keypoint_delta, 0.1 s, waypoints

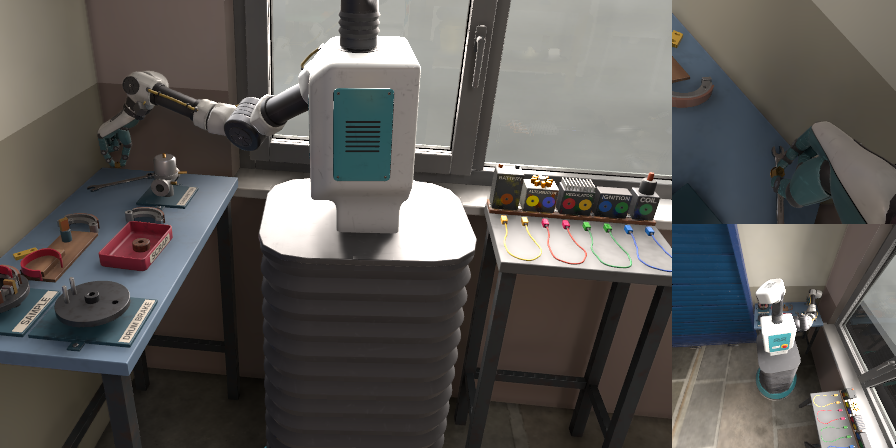R -553 641 1497, 0 100 0, -98 0 -17, 1, tips 15 35 124, 16 58 125, 6 44 66, -10 41 58, -22 41 53. Base. Camera 727, 2 47 88, 100 -4 0

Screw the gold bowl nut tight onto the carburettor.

R542439490493500506506500497t502514495i503486495m500501497r500500499l500500500 B500500500
